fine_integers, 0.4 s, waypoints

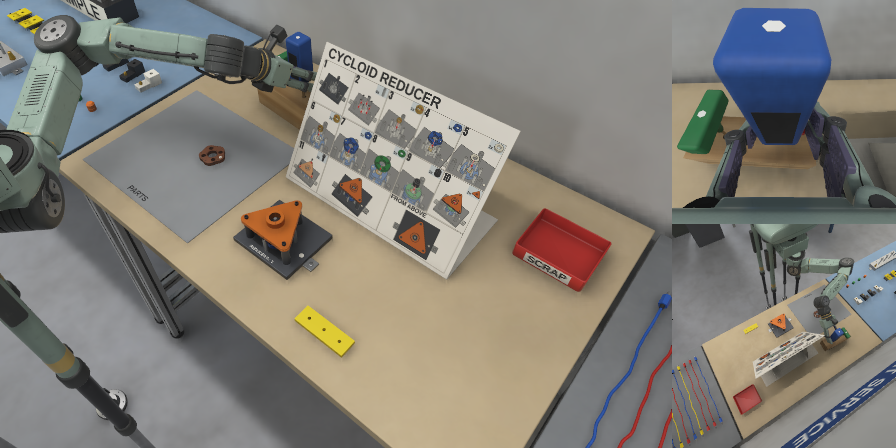R 840 -107 126, 80 -3 -60, -3 -100 0, 54. Base. Camera 127 -839 831, 47 43 -77, 66 -76 -2
83952,-10660,12578,27921,-448,13991,5422,0,0,0

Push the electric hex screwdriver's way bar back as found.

83955,-10476,12590,27899,-437,14002,4640,-12,-68,0
